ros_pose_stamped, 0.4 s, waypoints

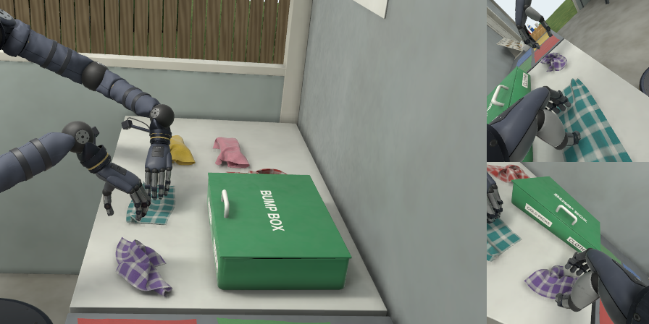R 541 -251 128, 0 0 -100, 100 8 0, 53, tips 15 13 124, 21 81 125, 4 81 125, -13 81 121, -27 83 109. L 569 39 46, 0 0 -100, -4 100 0, 52, tips 15 -13 124, 21 -80 126, 4 -80 126, -13 -81 122, -28 -83 109. Base. Camera 773 -1542 832, 3 92 -39, 100 0 8
right_pose: {position: {x: 0.5414, y: -0.2513, z: 0.1282}, orientation: {x: 0.677, y: 0.736, z: -0.001, w: 0.000}}
right_gripper: {position: 0.0526}
right_thumb: {thumb_x: 0.0151, thumb_y: 0.0130, thumb_z: 0.1242}
right_index: {index_x: 0.0211, index_y: 0.0805, index_z: 0.1252}
right_middle: {middle_x: 0.0041, middle_y: 0.0805, middle_z: 0.1251}
right_ring: {ring_x: -0.0127, ring_y: 0.0809, ring_z: 0.1214}
right_little: {little_x: -0.0275, little_y: 0.0832, little_z: 0.1095}
left_pose: {position: {x: 0.5687, y: 0.0387, z: 0.0457}, orientation: {x: 0.019, y: -1.000, z: -0.002, w: 0.001}}
left_gripper: {position: 0.0522}
left_thumb: {thumb_x: 0.0154, thumb_y: -0.0131, thumb_z: 0.1241}
left_index: {index_x: 0.0211, index_y: -0.0804, index_z: 0.1255}
left_middle: {middle_x: 0.0038, middle_y: -0.0801, middle_z: 0.1256}
left_ring: {ring_x: -0.0127, ring_y: -0.0808, ring_z: 0.1216}
left_little: {little_x: -0.0275, little_y: -0.0829, little_z: 0.1092}
base: {forward: 0.0000, left: 0.0000, turn_left: 0.000}

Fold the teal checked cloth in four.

right_gripper: {position: 0.0529}
right_thumb: {thumb_x: 0.0149, thumb_y: 0.0128, thumb_z: 0.1242}
right_index: {index_x: 0.0210, index_y: 0.0808, index_z: 0.1252}
right_ring: {ring_x: -0.0126, ring_y: 0.0810, ring_z: 0.1214}
right_little: {little_x: -0.0275, little_y: 0.0833, little_z: 0.1094}
left_pose: {position: {x: 0.5723, y: 0.0401, z: 0.0161}, orientation: {x: 0.022, y: -1.000, z: -0.002, w: 0.000}}
left_gripper: {position: 0.0524}
left_thumb: {thumb_x: 0.0153, thumb_y: -0.0133, thumb_z: 0.1241}
left_index: {index_x: 0.0211, index_y: -0.0806, index_z: 0.1255}
left_middle: {middle_x: 0.0038, middle_y: -0.0803, middle_z: 0.1256}
left_ring: {ring_x: -0.0127, ring_y: -0.0809, ring_z: 0.1217}
